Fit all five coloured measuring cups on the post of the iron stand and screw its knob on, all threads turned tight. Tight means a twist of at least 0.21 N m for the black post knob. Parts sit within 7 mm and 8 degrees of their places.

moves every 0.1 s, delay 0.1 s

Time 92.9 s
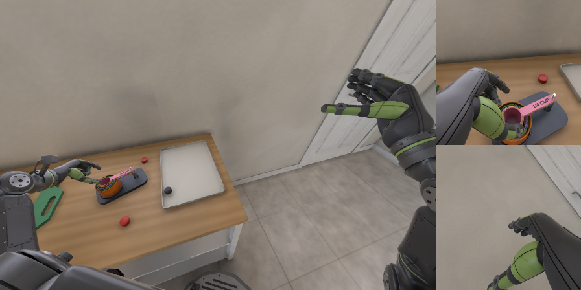C542 R566533327435502576570466562096t515488623i521606624m504606625r487607622l472604602e605610255 L377625343548583529550501414046t515495625i517411626m505456588r490460566l479461559e399618247

Lt501517498i506487499m501442538
Li504490498m501451517
Li502495499m501474502
Li501497499m501490499
hold
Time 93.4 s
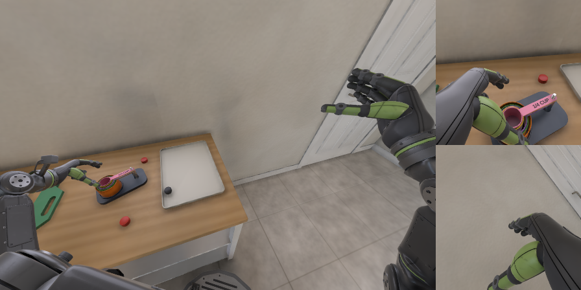C542 R566533327435502576570466562096t515488623i521606624m504606625r487607622l472604602e605610255 L377625343548583529550501414096t515512623i524394624m507394625r490460566l479461559e399618247

hold
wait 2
L527498499498502506500t500485501i500514501m500511500
L553498498496503513500t500484501i500516501m500512500
L565497498495503515500t499486500i500514500m500512500
L565497498495503515500t499489500i500511500m500512500
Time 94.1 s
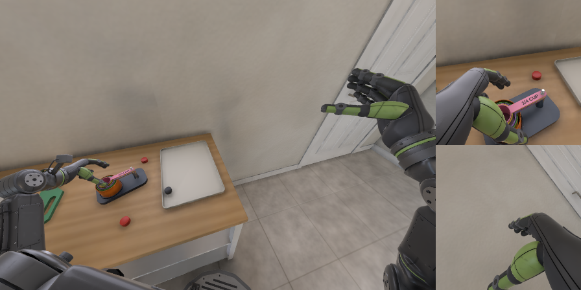C542 R567533327435502576570466562096t515488623i521606624m504606625r487607622l472604602e605610254 L391625342538589524548503412077t516498624i524408625m507404625r490460566l479461559e402620244

L564501498494504515500t500487500i500513500m500512500e506505509
L562504499493504514500t500493500i500511500m500512500
L561507499493504513500t500495500i500505500m500510500
L560509499492503513500t500497500i500502500m500505500
L559511499491503512500m500504500
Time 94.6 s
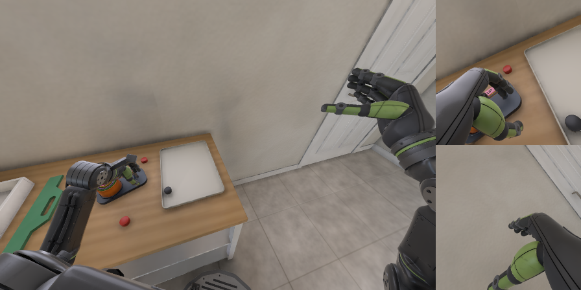C542 R566533327435502576570466562096t515488623i521606624m504606625r487607622l472604602e605610255 L427628341511599509541504409049t515486624i524422625m507421625r490460566l479461559e405622254

L553513499492503510500t500499500m500501500
L536517499494503507500t500495500i500504500m500504500r500500499l500500499
L519519499t500498500i500502500m500501500r500501500l500500501
L507512498499501501500t500492499i500504500m500504499r500500498l500500499
L501504498t500501500i500498500m500499500r500500501l500500501
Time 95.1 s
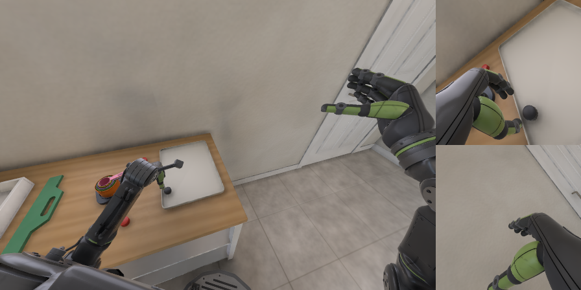C542 R566533327435502576570466562096t515488623i521606624m504606625r487607622l472604602e604610254 L442636341500600500537500407042t515482624i524425625m507424625r490460566l479461559e411624263

hold
Lr500500501
hold
hold
hold
L499499499
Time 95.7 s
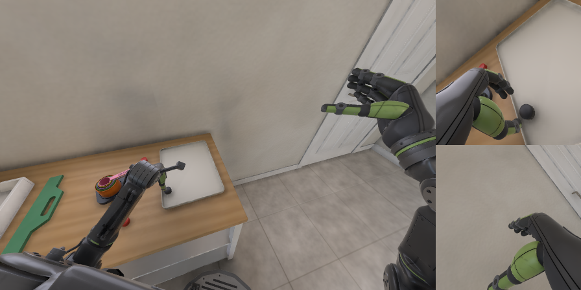C542 R566533327435502576570466562096t515488623i521606624m504606625r487607622l472604602e605610255 L442637341500600500537500407044t515483624i524423625m507423625r490460566l479461560e411624263

hold
hold
hold
L502507498
L503515498
L503520498
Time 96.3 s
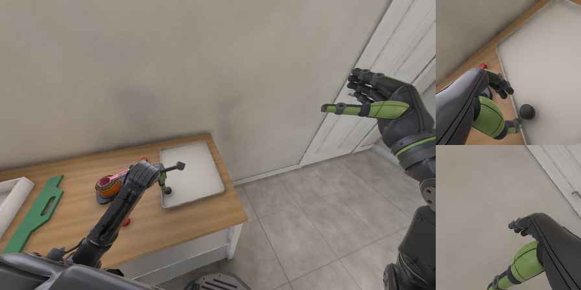C542 R566533327435502576570466562096t515488623i521606624m504606625r487607622l472604602e605610255 L443640341500600500537500407044t515483624i524423625m507423625r490460566l479461560e412625261

L502520499
L501519499
L500517499
L500514499
L500510499
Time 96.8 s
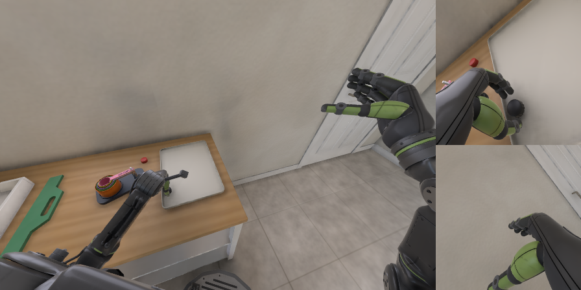C542 R566533327435502576570466562096t515488623i521606624m504606625r487607622l472604602e605610255 L443650341499600500537500407044t515483624i524423625m507423625r490460566l479461560e412626257

L500504499
hold
hold
Lt500494500i500505500m500505500
hold
Li500505500m500505500
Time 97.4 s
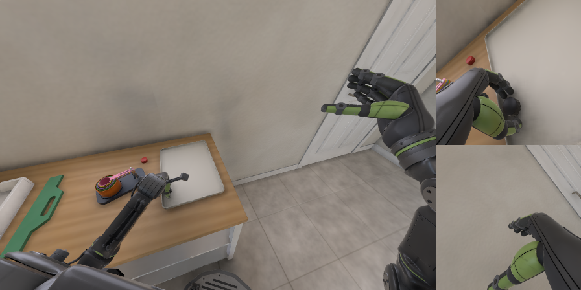C542 R566533327435502576570466562096t515488623i521606624m504606625r487607622l472604602e605610255 L443652341499600500537500407040t515480624i524425625m507426625r490460566l479461560e413626256

Lt500496500i500505500m500505500
Lt500496500i500505500m500505500
Lt500496500i500505500m500505500
Lt500496500i500505500m500505500
Lt500501500i500505500m499500500
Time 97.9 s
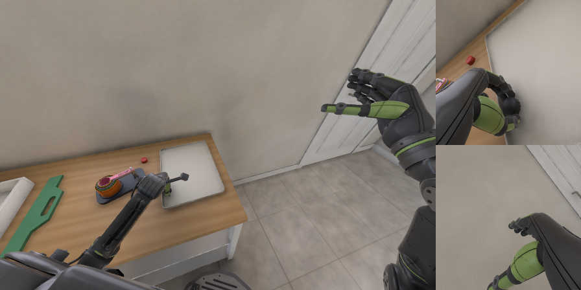C542 R566533327435502576570466562096t515488623i521606624m504606625r487607622l472604602e605610255 L443652341499600500537500407027t515475625i524433625m507433625r490460566l479461560e413626256

Lt500496499i500501499m500502499
Lt501488497i499503499m500504498r500500498l500500498
Lt501482495i499505498m500507497r500500497l501500497
Lt501487497i499505499m500506498
L500497499i499506498r500500497l501499497
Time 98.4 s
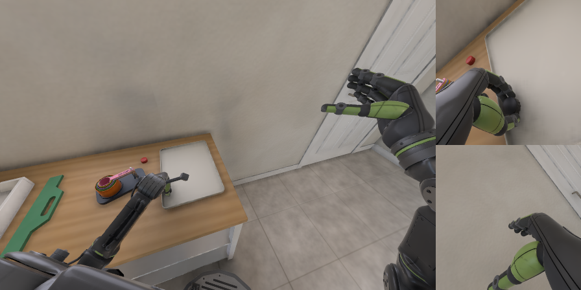C542 R566533327435502576570466562096t515488623i521606624m504606625r487607622l472604602e605610255 L443652341499600500537500407024t515473624i524433625m506434625r490460564l479461558e413626256

L500488499t501488497i499507498r500500497
L500476499m499507498l500500498
L500461499t501487497r500500497l500500498
L499450499l500500498e498493529
L499445499t501485496r500499497l500499498e499490536
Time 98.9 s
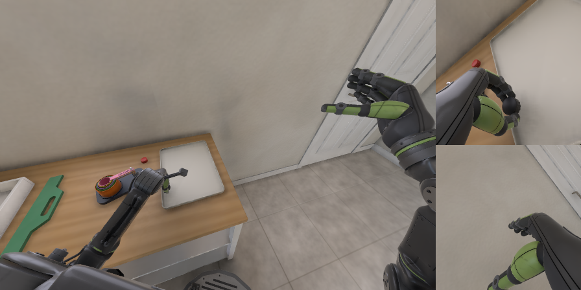C542 R566533327435502576570466562096t515488623i521606624m504606625r487607622l472604602e605610255 L443636341500600500537500407024t515473624i523434625m506434625r491460559l479460554e412625264

L499448499t501484495i499508498m500508497l500499498
L500467499t501483495l500499498
L500488499r499499498
Ll500499499
hold
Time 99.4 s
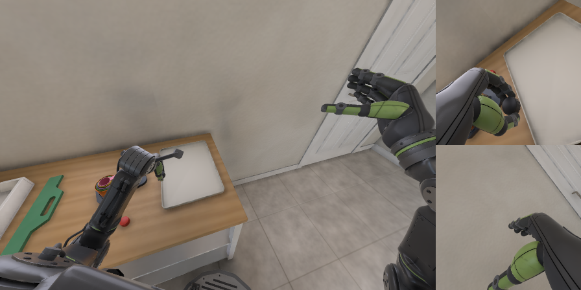C542 R566533327434502576570466562096t515488623i521606624m504606625r487607622l472604602e604610254 L443622340500600500537500407024t515473624i523434625m506434625r490459557l478459551e413622274

Lr500498499
hold
hold
L500499500
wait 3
B498503500
B493512500
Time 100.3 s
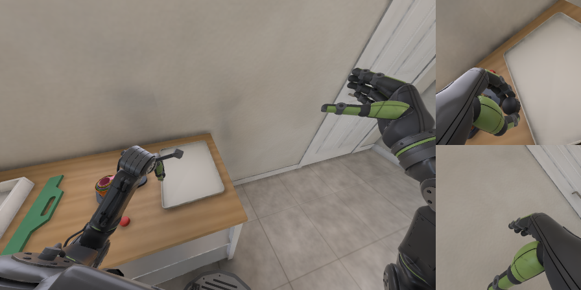C542 R566533327435502576570466562096t515488623i521606624m504606625r487607622l472604602e604610254 L443622341500600500537500407024t515473624i523434625m506434625r490457556l478458551e412622274

B487524500
L495500498 B480536499
B474545499
B471551500
B470553500
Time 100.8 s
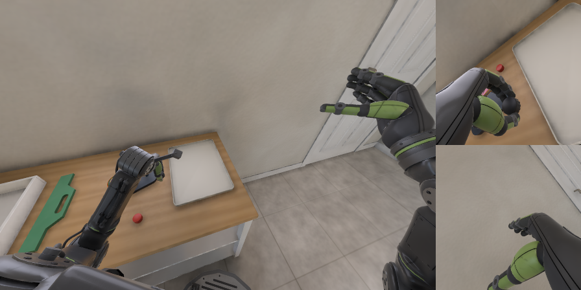C542 R565532326434502575570465562096t515488623i521606624m504606625r487607622l472604602e600610254 L442622340500600500537500407024t515473624i523434625m506434625r490457556l478458551e408622272

B472551499
B475545499
B479537500
B485526500
B492513500
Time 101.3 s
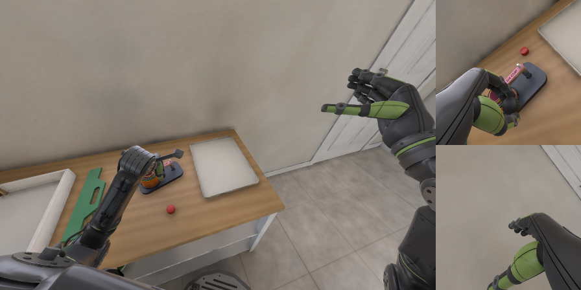C542 R567532327435502576570465562096t515488623i521606624m504606625r487607622l472604602e605610254 L444622341500600500537500407024t515473624i523434625m506434625r490457556l478458551e414622274

hold
hold
hold
hold
hold
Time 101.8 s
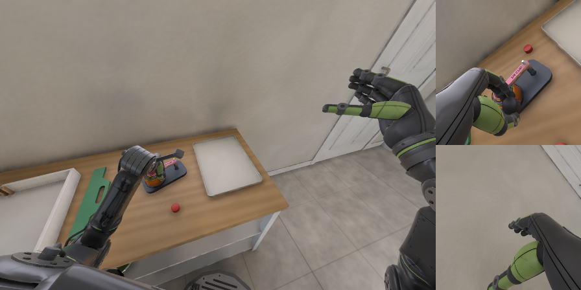C542 R566533327435502576571466562096t515488623i521606624m504606625r487607622l472604602e604610254 L443622341500600500537500407024t515473624i523434625m506434625r490457556l478458551e412622273

hold
hold
L501499499
hold
hold
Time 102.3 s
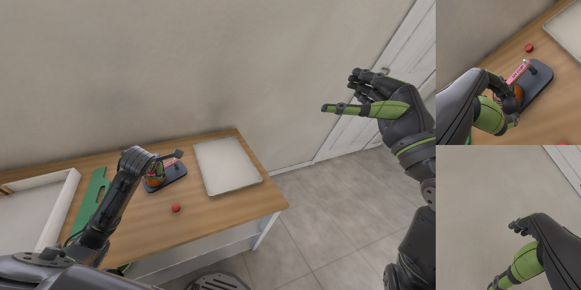C542 R566533327435502576570466562096t515488623i521606624m504606625r487607622l472604602e604610255 L443622341500600500537500407024t515473624i523434625m506434625r490457556l478458551e413622274

L501498514500493500500
L504496538500484500500e508485540
L507494550500478500500e485457558
L505495543500476500500e470437557
L501497534500476500500e477437548
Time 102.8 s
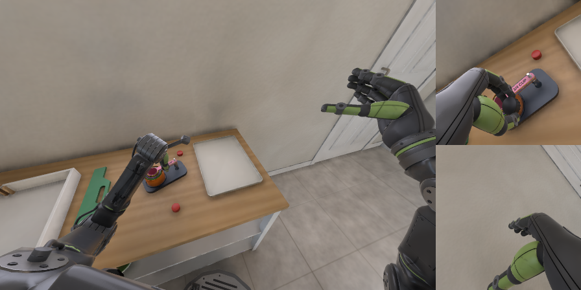C542 R566533327435502576571466562096t515488623i521606624m504606625r487607622l472604602e604610254 L445621356499600500558500419024t515473624i523434625m506434625r490457556l478458551e409606294

L500498523500476500500t500484496m500509497e488442539
L500499512500476500500e494446532
L500499505500476500500e499451526
L501501504500475499500e506457523
L502501505500469500500e516456525
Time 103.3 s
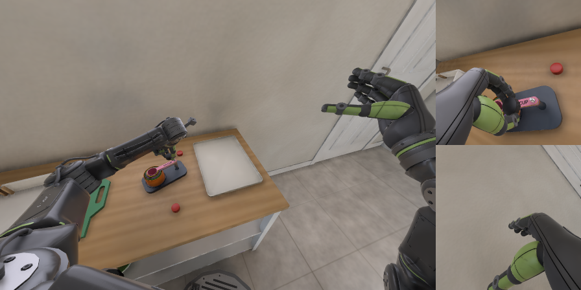C542 R566532327435502576570466562096t515488623i521606624m504606625r487607622l472604602e605610254 L446621366500600499588500452024t514473624i523434625m506434625r490457556l478458551e407579311

L502501507500462500500e526459526
L502500508500458501500e530466522
L502500508500458501500e535475520
L502501507500459501500e535484516
L502502506500462500500e533490513
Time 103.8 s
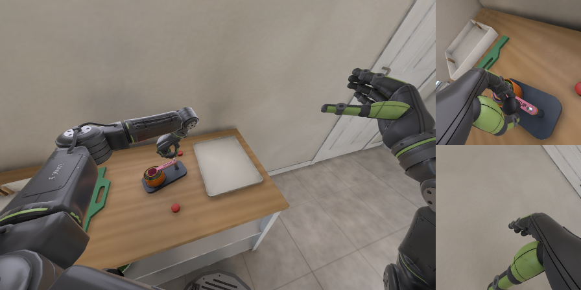C542 R566533327435502576571466562096t515488623i521606624m504606625r487607622l472604602e604610254 L446622370500600500597501522024t514473624i523434625m506434625r490457556l478458551e423563322

L502507504500472500500e524496507
L501509502501484500500e516499505
L500507500500493500500e508501501
hold
hold
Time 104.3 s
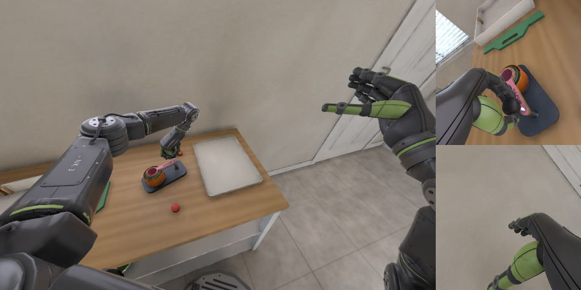C542 R566532327435502576570466562096t515488623i521606624m504606625r487607622l472604602e605610254 L447625372500600500583500556024t514473624i523434625m506434625r490457556l478458551e430562324

Lt502484495
hold
hold
L499498498
hold
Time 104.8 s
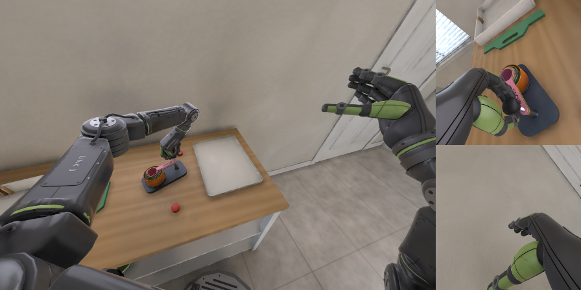C542 R566532327435502576570466562096t515488623i521606624m504606625r487607622l472604602e605610254 L447626372500600500583500556024t515473624i523434625m506434625r490457556l478458551e430562324

hold
hold
L500500501
L499502502e507497502
L499505501e507497502
L500506500e505499501
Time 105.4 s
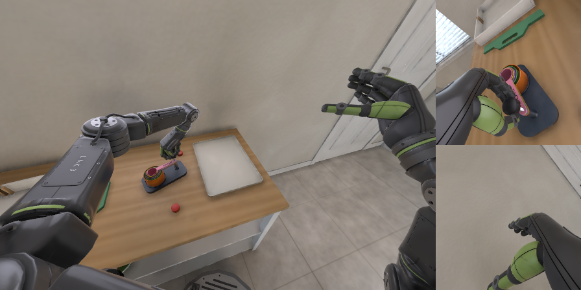C542 R566533327434502576570466562096t515488623i521606624m504606625r487607622l472604602e604611253 L447627373500600500583500556024t515473624i523434625m506434625r490457556l478458551e431561325

hold
hold
L499498499
hold
hold
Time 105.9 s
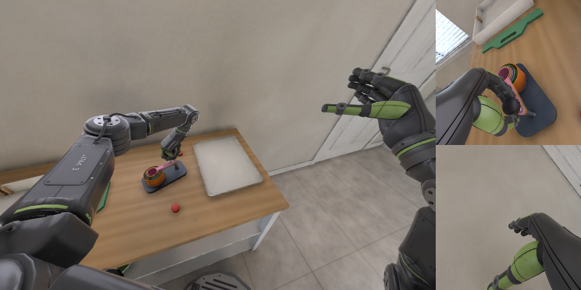C542 R566533327435502576570466562096t515488623i521606624m504606625r487607622l472604602e605610254 L447628373500600500583500556024t515473624i523434625m506434625r490457556l478458551e431561325

hold
L500500499
L500501499499500501500
L500502499
L500503498
L500504498
L500504499
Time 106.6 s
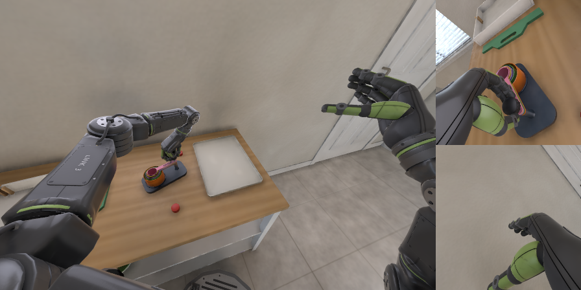C542 R566533327435502576570466562096t515488623i521606624m504606625r487607622l472604602e604610254 L447630373499600499583502556024t515473624i523434625m506434625r490457556l478458551e432562325

L500504499
L500503499
L500501499
hold
hold
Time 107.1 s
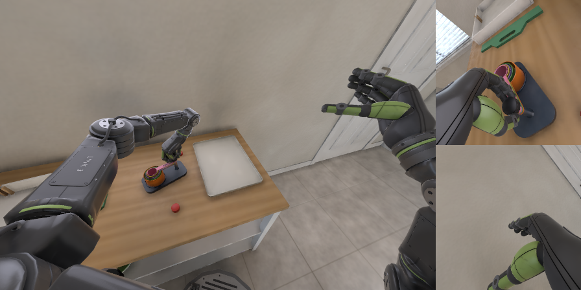C542 R566533327435502576570466562096t515488623i521606624m504606625r487607622l472604602e604610254 L447632373499600499583502556023t515473624i523434625m506434625r490457556l478458551e433563325

L500500499500509500500t502483496i499509498m500510496
L500500499500519500500t502482495
L499500499500533499500
L499501499500545499500t501482495i499510497e473487493
L499501498500551499500
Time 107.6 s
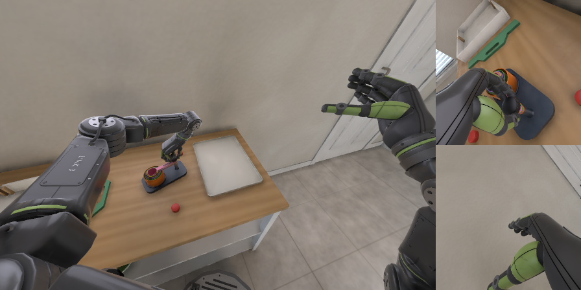C542 R566532327434502576570466562096t515488623i521606624m504606625r487607622l472604602e604610254 L447631373499600500600501504023t516473624i524434625m506435625r490457556l478458551e425559323

L498501498500552500500
L499501499500552500500e466488485
L499501499500552499500
L499501499500553499500e462492478
L499501498500553500500
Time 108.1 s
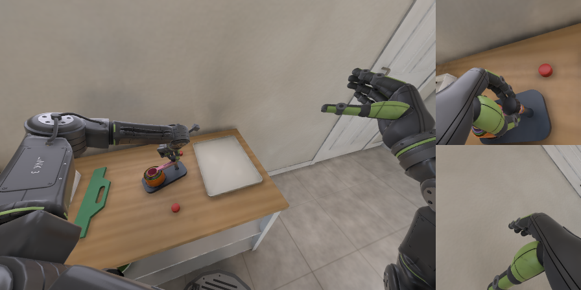C542 R566533327434502575570466562096t515488623i521606624m504606625r487607622l472604602e604610254 L447632373499600501568501427023t516473624i524435625m506435625r490457556l478458551e406554315

L499501498500552500500
L500501498500552499500e466497471
L500501498500549499500
L500501498500546499500e484493483
L500501498500539499500
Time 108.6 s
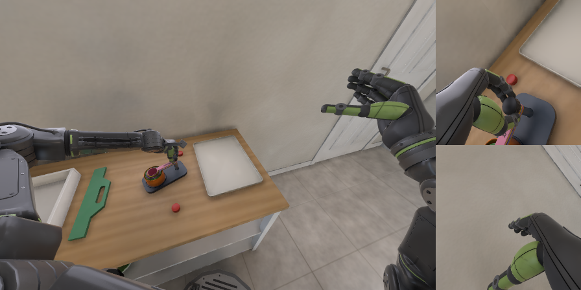C542 R566532327435502576570466562096t515488623i521606624m504606625r487607622l472604602e605610254 L447632373500600501477501403023t516473624i524435625m506435625r490457556l478458551e392551302

L500501498500530500500
L500501498500525500500
L500501498500523500500
L500501498500523499500e499507500
L500500498500524499500e496516497
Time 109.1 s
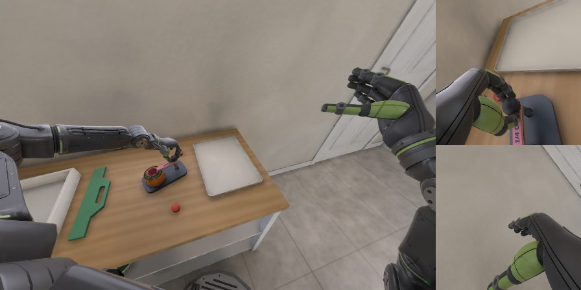C542 R566533327435502576570466562096t515488623i521606624m504606625r487607622l472604602e605610254 L446632373500600501437501422023t516473624i524435625m506435625r490457556l478458551e390550300

L500500499500525499500
Re500499501 L501500499500526500500e501524501
L501500499500527500500
L501500499500534499500t500480495m500508497e511527510
L501500499500542499500
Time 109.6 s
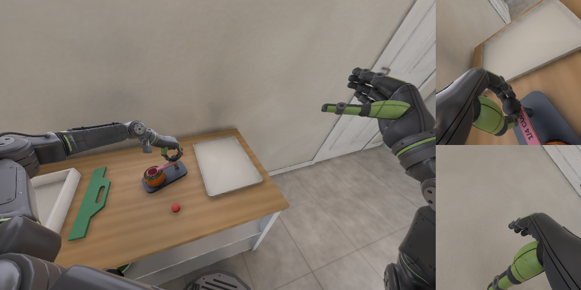C542 R566533327435502576570466562096t515488623i521606624m504606625r487607622l472604602e605610254 L446632373500600501409500459023t516473624i524435625m506436624r490457556l478458551e392562302

L501500499500548499500
L501500499501551499500
L501499499500537499500
L501499499500516499500
L501499499500504500500
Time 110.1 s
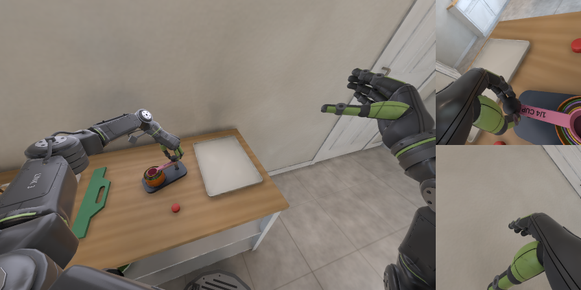C542 R566533327435502576570466562096t515488623i521606624m504606625r487607622l472604602e605610254 L446632373502600500403502525023t516473625i524434625m506435625r490457556l478458551e405568313

hold
Lt499483495i498509498m500507497
L501500499500499500500t499492498i499504499m500503499
L501500499500498500500t500501500i500499500m500499500
L500500499500496500500t500502500i500497500m500497500
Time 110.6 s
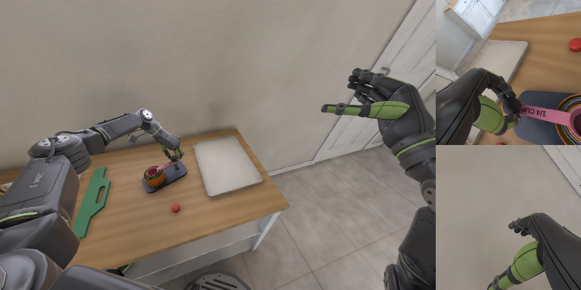C542 R566533327435502576570466562096t515488623i521606624m504606625r487607622l472604602e605610254 L446632373501600500403501524025t516474625i524434625m507435625r490457556l478458551e406568313

L500499499500493500500t500504500i500495500m500495500
L500499498500479500500t500506500i500493500m500493500r500501502l500501501
L501499498500461500500t499505500i500496500r500502506l501502505e467492475
L500498497500453500500i500498500r500501504l500501503
L500497497500454500500t499500500r500503504l501502505e474481478
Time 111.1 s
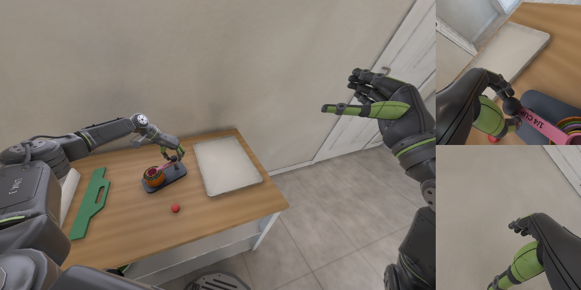C542 R566532327434502576570465562096t515488623i521606624m504606625r487607622l472604602e605610254 L446632373501600500406501467038t515480625i524427625m507427625r490458560l478460555e394565304

L500498498500458501500r500502504l500501504e484473487
L501499499500466500500e492475493
L501499499500472500500
L501499499500475500500r500500502l501500502
L500499499500475500500e501486500
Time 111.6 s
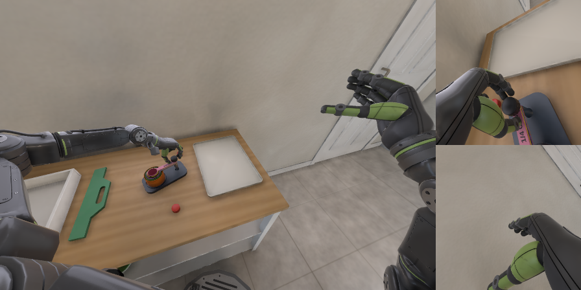C542 R566533327434502576570466562096t515488623i521606624m504606625r487607622l472604602e605611253 L446633373500600501438501421038t515480625i524427625m507427625r490461565l479461559e389555299

L500498499500475500500r500499501
L501498499500474501500r500499501
L501499499500473501500
L500499500501472500500
L500498500501465500500
